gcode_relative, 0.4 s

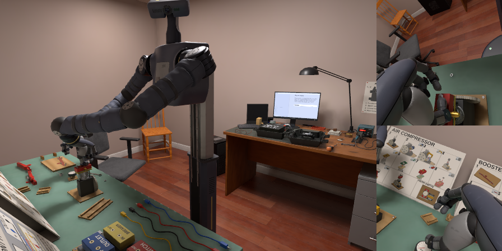R 498 -280 983, 29 51 -81, 83 29 48, 46, tips 15 16 124, 24 77 126, 7 77 126, -10 40 66, -21 39 60. L 467 -66 988, 0 0 -100, 74 67 0, 6, tips 19 -31 106, 20 -59 108, 7 -44 65, -10 -41 58, -22 -40 53. Base. Camera 637 978 1383, -54 -81 -23, -83 56 -2

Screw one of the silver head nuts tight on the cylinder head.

T1 G91 G1 X0.0 Y0.0 Z0.0 A0.0 B0.0 C0.0 S46.3
T2 G91 G1 X0.6 Y-0.2 Z2.8 A0.2 B-0.2 C9.3 S9.8
T2 M100 (thumb) -2.5 1.6 -0.9
